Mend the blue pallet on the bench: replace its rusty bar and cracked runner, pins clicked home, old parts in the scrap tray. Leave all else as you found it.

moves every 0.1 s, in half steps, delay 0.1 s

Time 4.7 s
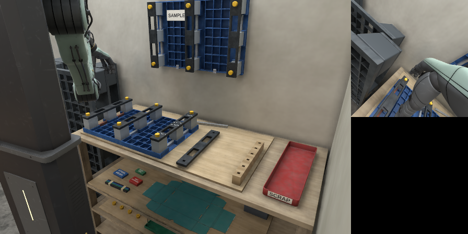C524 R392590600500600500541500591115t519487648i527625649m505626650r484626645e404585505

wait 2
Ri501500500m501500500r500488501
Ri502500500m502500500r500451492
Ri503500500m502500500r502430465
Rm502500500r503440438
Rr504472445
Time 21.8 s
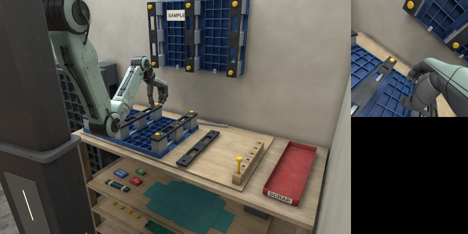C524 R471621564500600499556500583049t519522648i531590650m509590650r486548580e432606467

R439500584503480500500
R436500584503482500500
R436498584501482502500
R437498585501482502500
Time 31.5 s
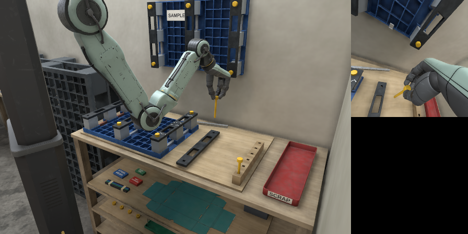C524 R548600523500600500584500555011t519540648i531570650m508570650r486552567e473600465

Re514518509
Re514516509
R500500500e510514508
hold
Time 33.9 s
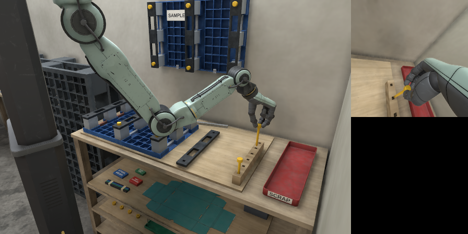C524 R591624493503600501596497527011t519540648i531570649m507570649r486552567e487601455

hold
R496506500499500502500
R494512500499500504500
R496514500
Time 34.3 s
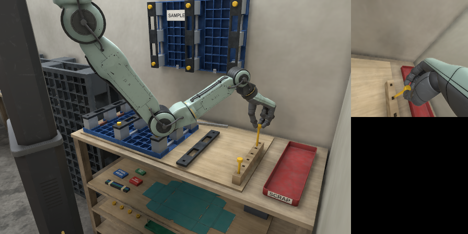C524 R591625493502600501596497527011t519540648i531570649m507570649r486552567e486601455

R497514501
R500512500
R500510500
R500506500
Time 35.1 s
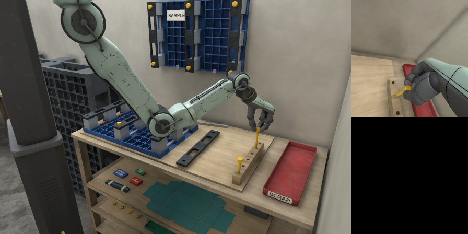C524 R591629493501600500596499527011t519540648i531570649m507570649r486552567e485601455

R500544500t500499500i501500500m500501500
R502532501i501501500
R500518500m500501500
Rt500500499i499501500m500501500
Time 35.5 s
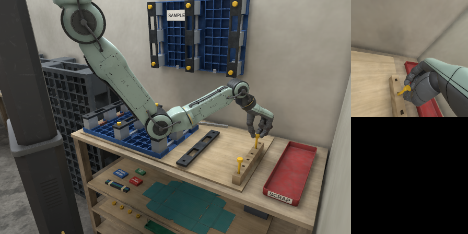C524 R591637493501600500596499527014t519538649i532571650m507571650r486552567e483603454

Rt500498500i499503500m500503500
Rt501493500i500509500m500508500r500499504
R500496500t501491500i500512500m500511500r500499506
R500488500t501495500i500508500m501507500r500499506
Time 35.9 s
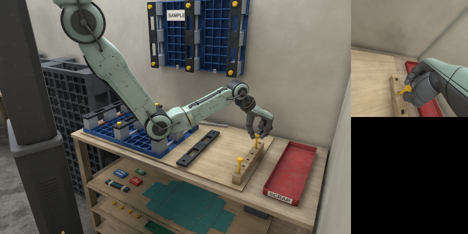C524 R590638493501600500596499527024t519534648i531577650m507577649r486551569e483603454

R500476500i500502500r500499507
R497464501r500499506
R487448506i500499500r500498505
R475436516500496500500
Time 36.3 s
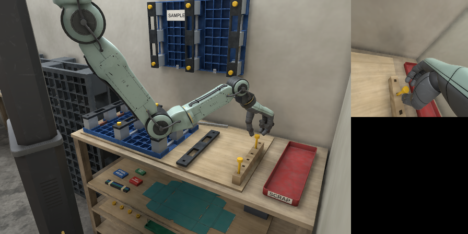C524 R590631493502600500596498527033t520530648i531582650m508582649r487549578e484602455

R448450530499494502500
R425472542499492502500
R412490548500490500500
R409498550499490502500
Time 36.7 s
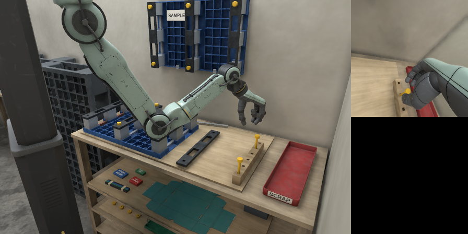C524 R579622499502600500595498531033t520530648i531582650m508582649r486548579e480604457

R408500551499490502500
R408500551499490502500
R407500551499490502500
R407500551501490503500
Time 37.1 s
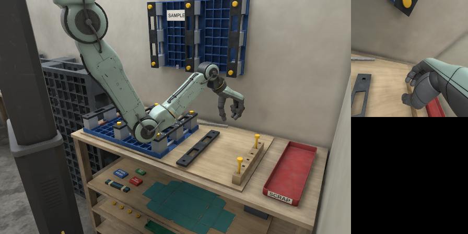C524 R559622511502600500592498538033t520530648i531582650m508582649r486548579e468609457

R408500551501490503500
R408500551499490502500
R408500551499490502500
R408500551501490503500
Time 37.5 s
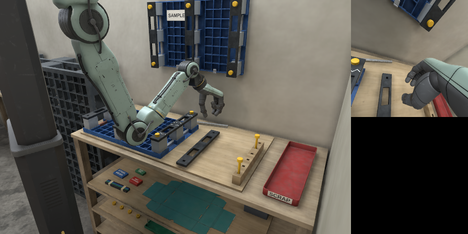C524 R536621523502600500589498546033t520530648i531582650m508582649r486548579e456612457

R408500551501490503500
R411498550499490502500
R411498550499490502500
R408498551501490503500
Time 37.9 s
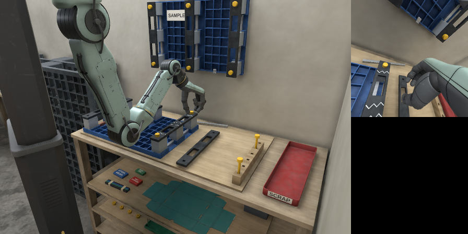C524 R516621535501600500585499552033t520530648i531582650m508582649r486548579e449613458

R408500551501490503500
R409500550500490500500
R409498550500490500500
R411498550501490503500
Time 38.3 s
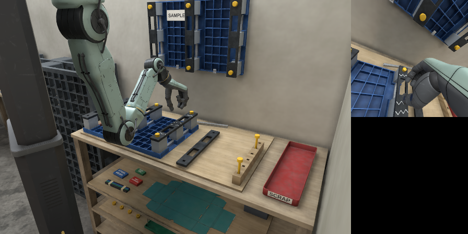C524 R498621545502600500582499558033t520530648i531582650m508582649r486548579e446613459

R410500552501490503500
R410500552499490502500
R409498550499490502500
R409498550501490503500
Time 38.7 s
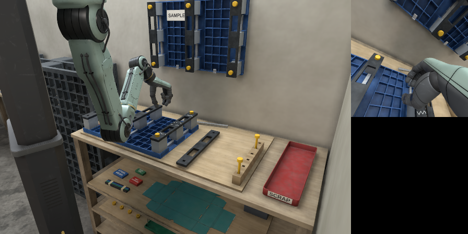C524 R475621557501600500577499564033t520530648i531582650m508582649r486548579e440612466

R411498550501490503500
R411498550499490502500
R409498550499490502500
R408498551502490501500
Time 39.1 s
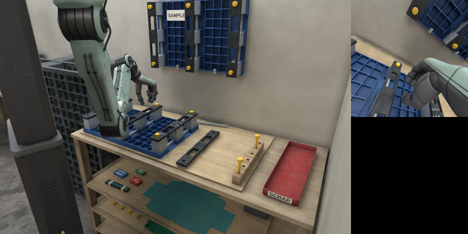C524 R457620567501600500572500569033t520530648i531582650m508582649r486548579e437610471

R410498552502490501500
R411498550501490503500
R409498550501490503500
R409498550500488500500
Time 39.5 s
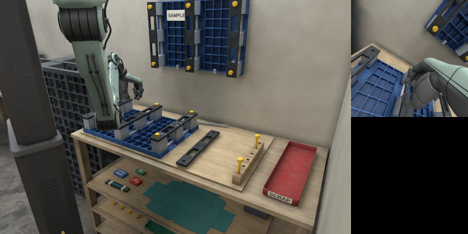C524 R437620579501600500567500574033t520530648i531582650m508582649r486548579e430607480

R409496550500490500500
R409496550501490503500
R411498550501490503500
R414502549502490501500
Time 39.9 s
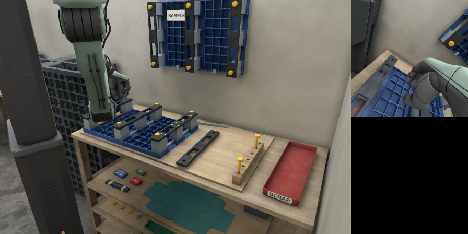C524 R416620590501600500561500579033t520530648i531582650m508582649r486548579e422601489

R422516544502492501500
R436532534501492503500
R463540520
R486540508
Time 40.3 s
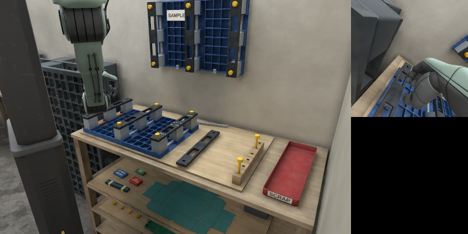C524 R398624600500600499555500583033t520530648i531582650m508582649r486548579e414595496

R499526502
R502510501
hold
hold
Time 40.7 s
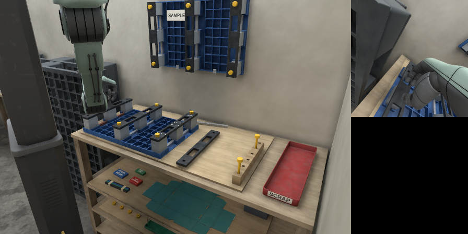C524 R397629601500600500555500583033t520530648i531582650m508582649r486548579e414595496

hold
hold
hold
R503500499
hold
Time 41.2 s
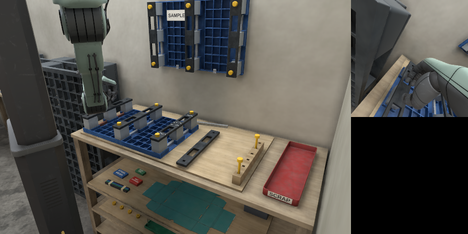C524 R397629601500600500555500583033t520530648i531582650m508582649r486548579e414595496

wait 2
Rt500499501i500502501m500499500
Rt500490502i498513503m499491495
Rt499475503i494526503m498475474
Rt500464500i491532500m499473455
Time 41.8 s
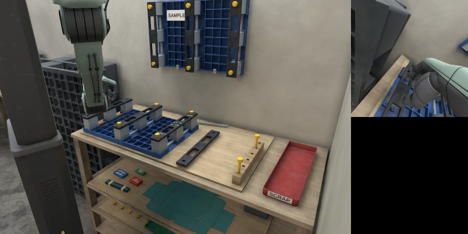C524 R397629601500600500555500583039t520525650i530590652m507576646r486548579e414596496

Rt500469497i493529496m502485453
Rt501481496i494517495m501495468
Ri497508497
Rm500499494
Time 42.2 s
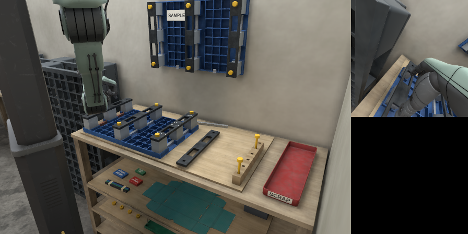C524 R397629601500600500555500583079t520489648i521621650m508553593r486548579e414596496

hold
hold
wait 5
R501524498
R501546496
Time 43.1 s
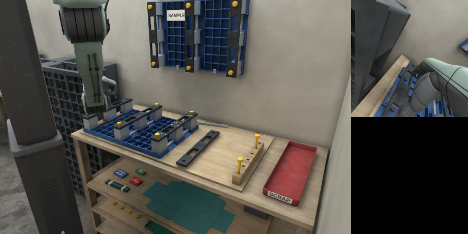C524 R397630601500600500555500583080t520487647i520621650m508553590r486548579e414596496

R501552496
R500544500
R500524500
R500506500
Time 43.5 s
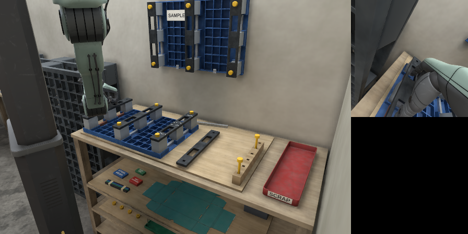C524 R397640600500600500555500583080t520487647i520621650m508553590r486548579e415597493

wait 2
Rt499507501i499498500
R500498500t499511501i499495500
Rt500513501i500492500
R500500500t500511500i500495499
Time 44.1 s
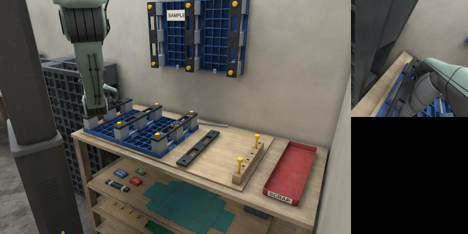C524 R397640600500600500555500583068t519496649i519613652m508553590r486548579e415597493

Rt500511500
Rt500511500i500496499
Rt500511500i500493499
Rt500511500i500490500
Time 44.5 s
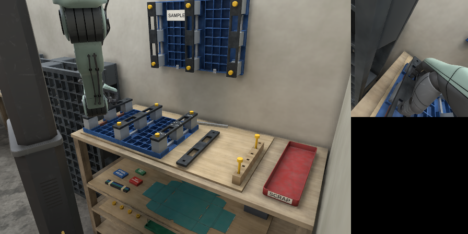C524 R397640600500600500555500583052t519509649i520607650m508553590r486548579e415597493

Rt500498500i500490500
R502500501i500499500
Rt501513499i501487499m500499498r500500499
Rt502531496i503474497m500500496r500500497
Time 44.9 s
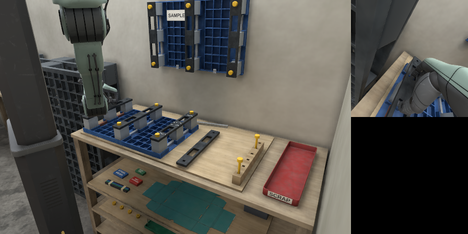C524 R397640600500600500555500583050t519508649i520601650m508553590r486548579e415597493

Rt503542492i504463493r500500496
R500496500m500500496
R502486501t502542492i504460492m500500496r500500497
R502476501r500500497
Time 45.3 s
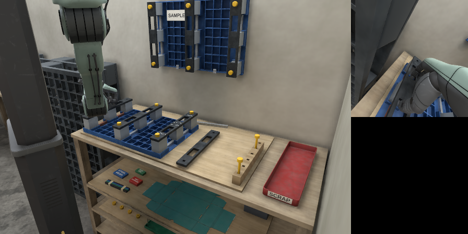C524 R397640600500600500555500583045t520512648i520600650m508553585r487548576e415597493

R504474500m501500496r500500497
R505480498t504541492m501500496r500501497
R503486497r500501497
Rm500500497r500501497
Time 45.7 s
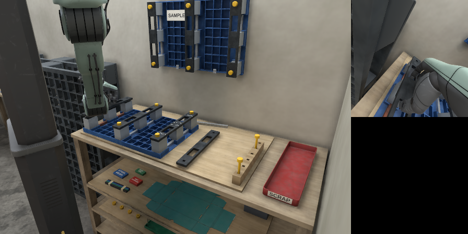C524 R398637600499600500555501583045t518512649i520600650m508553580r487548572e415597494

hold
Ri504461492m500501497r500501498
R501498498
R503488497
